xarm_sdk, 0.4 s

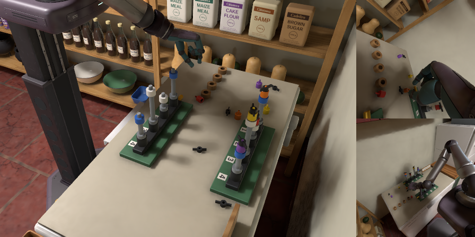R 472 163 182, 43 -7 -90, 64 73 24, 5, tips 15 33 125, 16 61 125, 6 44 74, -10 40 66, -21 39 60. Base. Camera 870 -681 739, -36 66 -66, 88 48 0
arm.set_servo_cartesian([471.6, 163.4, 181.9, 164.9, 21.1, 133.3])
arm.set_gripper_position(44)
arm.move_thumb(14.6, 32.5, 124.6)
arm.move_index(15.7, 61.3, 125.1)
arm.move_middle(6.4, 43.9, 74.1)
arm.move_ring(-9.7, 39.9, 65.8)
arm.move_little(-21.2, 39.3, 59.5)
base.move(0.0, 0.0, 0.0)

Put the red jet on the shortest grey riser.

arm.set_servo_cartesian([473.5, 178.1, 134.3, 167.5, 30.0, 145.5])
arm.set_gripper_position(46)
arm.move_thumb(14.7, 32.1, 124.8)
arm.move_index(15.6, 61.6, 125.2)
arm.move_middle(6.4, 43.9, 73.9)
arm.move_ring(-9.7, 39.7, 65.8)
arm.move_little(-20.8, 39.1, 59.0)
base.move(-0.2, 0.0, 0.0)
